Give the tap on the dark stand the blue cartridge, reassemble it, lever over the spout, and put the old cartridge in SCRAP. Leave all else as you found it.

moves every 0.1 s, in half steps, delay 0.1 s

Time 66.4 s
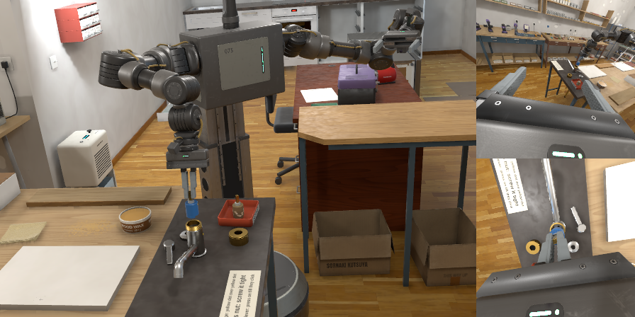C521 R458652574497595470400500509008e410569626 L625583686445517418418504557110e642608791

hold
hold
hold
R500504502
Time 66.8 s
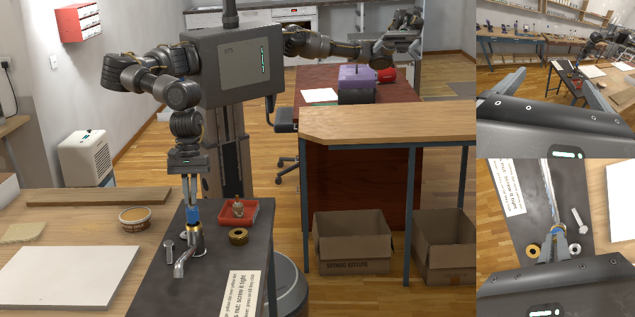C521 R458655574497595470401500512008e411571625 L625583686445517418418504557110e642608791

R498508504500500502500
R498518502
R500524502
R500528500
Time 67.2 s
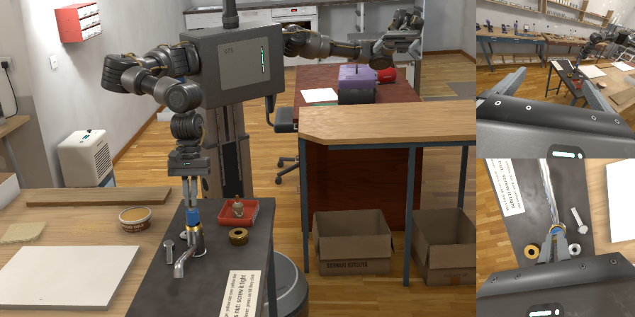C521 R458657574496595469401499512008e412572625 L625583686445517418418504557110e642608791

R500530502
R500526502
R500520502
hold
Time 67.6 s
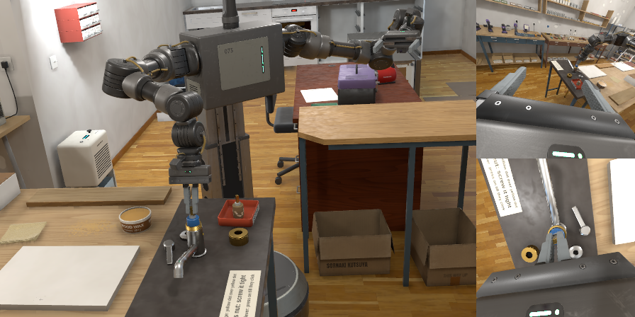C521 R458663574496595469401499512008e412575625 L625583686445517418418504557110e642608791

R500504502
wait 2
R500504502502500500540
R500504502502500500540
R500504502502500500540
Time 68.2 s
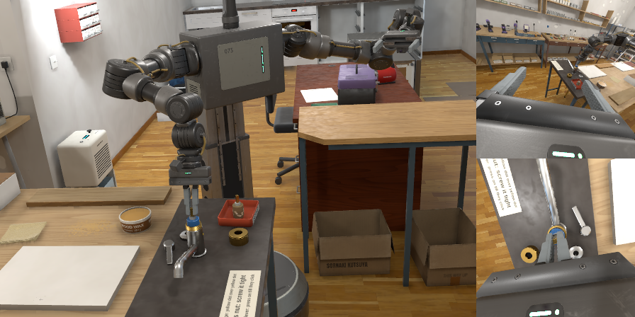C521 R458664574496595469401499512008e412576624 L625583686445517418418504557110e642608791

R500504502502500500540
R500498500500500500540
R500498500500500500533
hold
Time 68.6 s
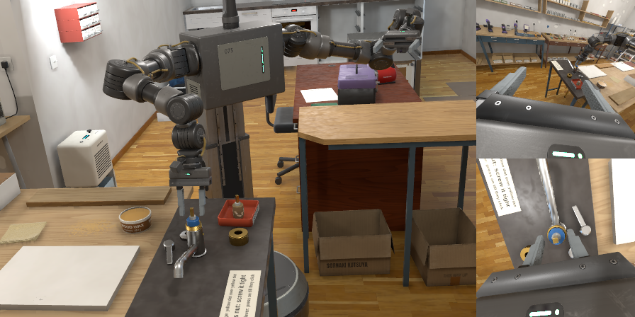C521 R458664574496595470401499512052e413576624 L625583686445517418418504557110e642608791

hold
R500488500
R500470500
R504452502
